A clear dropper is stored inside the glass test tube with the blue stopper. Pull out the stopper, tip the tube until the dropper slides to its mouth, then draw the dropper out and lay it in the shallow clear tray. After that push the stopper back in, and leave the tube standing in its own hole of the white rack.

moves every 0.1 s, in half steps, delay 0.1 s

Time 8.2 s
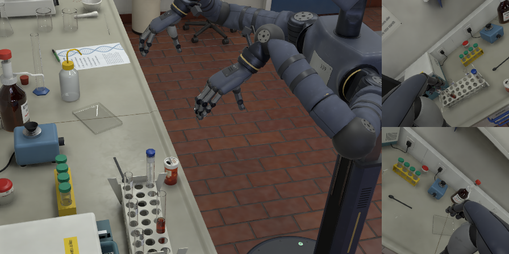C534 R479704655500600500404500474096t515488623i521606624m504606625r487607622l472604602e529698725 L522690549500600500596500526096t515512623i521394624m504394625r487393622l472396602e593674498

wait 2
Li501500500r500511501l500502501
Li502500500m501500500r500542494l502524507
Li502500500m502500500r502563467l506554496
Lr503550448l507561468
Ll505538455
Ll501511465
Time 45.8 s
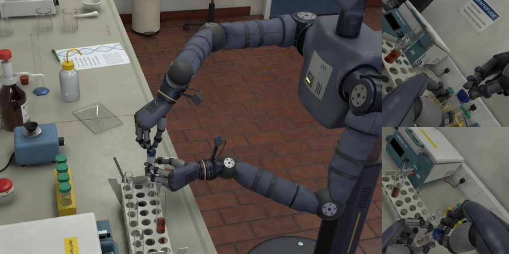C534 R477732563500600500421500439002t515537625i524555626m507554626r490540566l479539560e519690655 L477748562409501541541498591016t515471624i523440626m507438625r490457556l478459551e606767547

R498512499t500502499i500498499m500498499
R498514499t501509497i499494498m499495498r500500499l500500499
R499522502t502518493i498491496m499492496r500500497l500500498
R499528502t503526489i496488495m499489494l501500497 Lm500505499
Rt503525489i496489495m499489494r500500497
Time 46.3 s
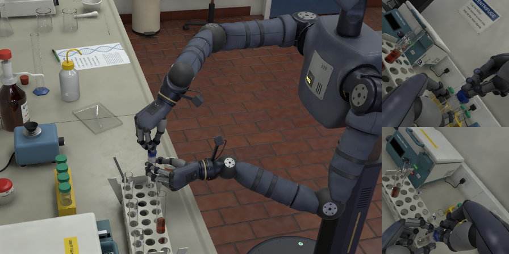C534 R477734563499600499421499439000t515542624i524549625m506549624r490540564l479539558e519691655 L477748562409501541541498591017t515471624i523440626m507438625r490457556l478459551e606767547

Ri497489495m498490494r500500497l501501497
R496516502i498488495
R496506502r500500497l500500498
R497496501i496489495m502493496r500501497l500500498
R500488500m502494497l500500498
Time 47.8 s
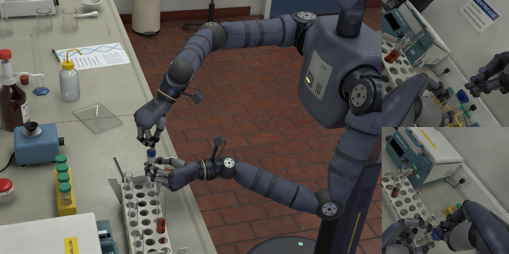C534 R477731563500600500421500439000t516545622i525551626m505546623r490543556l478542551e519690655 L477749562409501541541498591017t515471624i523439626m507438625r490457556l478459551e606767547

R502476501t499475501i501522501m500527503r500498506 Lt500502500i500498500m500497500
R501470505t500481500i500518500l501498506 Lt500503500i500497500m500496500
R503464514t500490500i499512499m500509499 Lt500505500i500493500m500494500r500500501l500500501
R507462523i499504498r500500502 L505498499t500512500i500485500m500487500r500501502l500500503
R509462531m501501500r500500502 L518498492t500513500i500483500m500485500r500502506l500501503
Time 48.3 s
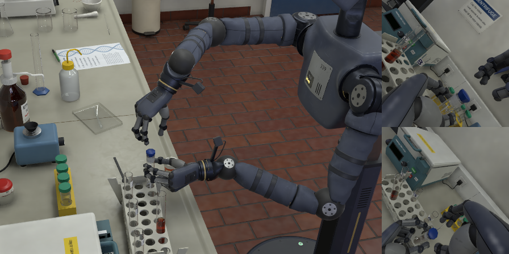C534 R478723565500600500421500439042t515518624i525575627m505575626r490541562l479539559e519686657 L477749562409501541541498591029t515476625i524433626m507432626r490458557l478459552e606767547

R510466534t500501500i499500499r500500502 L532498486r500501504l501502505
R511468532i499500500m501499500r500500502 L543494482i500495499l500501503
R510470529r500500502 L553490478r500500502l500500503e547498468
R511474525 L557480475l500500502e548492459
R508480521 L554472476r500500502
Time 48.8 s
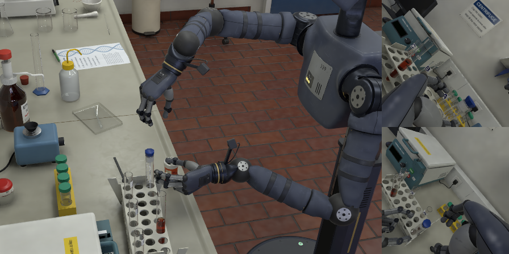C534 R480714574500600500421500439041t515519624i524575625m506575626r490540565l479539559e517681666 L488747557409501541541498591054t515488625i524419625m507419626r490459562l478460557e615767542

R504484516 L542474481m499500500r500500502l501500501
R503488511 L526482488r500500502l501500501
R501494505 L512490495r500500502
L504498498l500501501
Lr500501501
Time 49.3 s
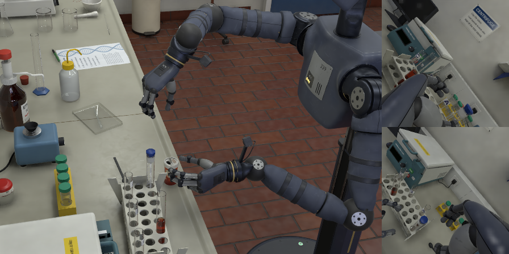C534 R481711577500600500421500439041t515519624i524575625m506575626r490540566l479539559e517680669 L496742554409501541541498591054t515488625i524419625m506419626r490459565l479460559e623765535

hold
hold
hold
hold
hold
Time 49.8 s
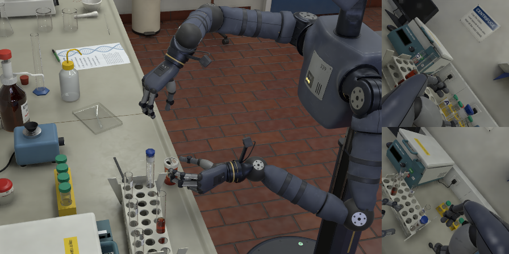C534 R481711577500600500421500439041t515519624i524575625m506575626r490540566l479539559e517680669 L496742553409501541541498591054t515488625i524419625m506419626r490460566l478461560e623765535

hold
hold
hold
hold
hold
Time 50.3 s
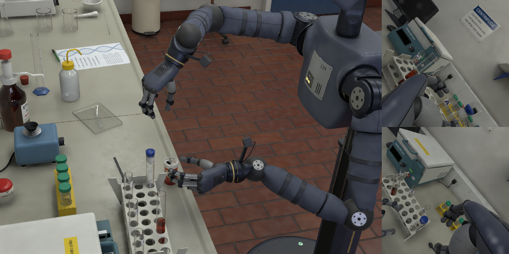C534 R481711577500600500421500439041t515519624i524575625m506575626r490540566l479539559e517680669 L496742553409501541541498591054t515488625i524419625m506419626r490460566l478461560e623765535

done
